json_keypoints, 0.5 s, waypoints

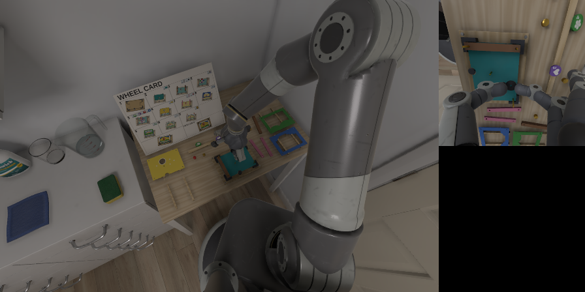R 399 262 59, 0 0 -100, 69 72 0, 12, tips 0 -21 158, 30 111 168, 0 15 161, -30 112 167. Base. Head 20 62. Camera 0 179 860, 44 16 -88, 35 -94 0
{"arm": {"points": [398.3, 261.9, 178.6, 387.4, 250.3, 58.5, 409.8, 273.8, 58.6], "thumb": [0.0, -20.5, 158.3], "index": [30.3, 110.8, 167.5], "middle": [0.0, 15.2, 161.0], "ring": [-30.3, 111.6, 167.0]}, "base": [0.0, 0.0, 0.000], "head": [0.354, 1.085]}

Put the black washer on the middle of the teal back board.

{"arm": {"points": [359.1, 236.6, 170.7, 349.9, 233.7, 50.6, 369.0, 239.7, 50.7], "thumb": [0.0, -17.8, 157.1], "index": [30.3, 110.7, 167.6], "middle": [0.0, 11.3, 159.4], "ring": [-30.3, 111.3, 167.3]}, "base": [-0.1, 0.0, 0.000]}
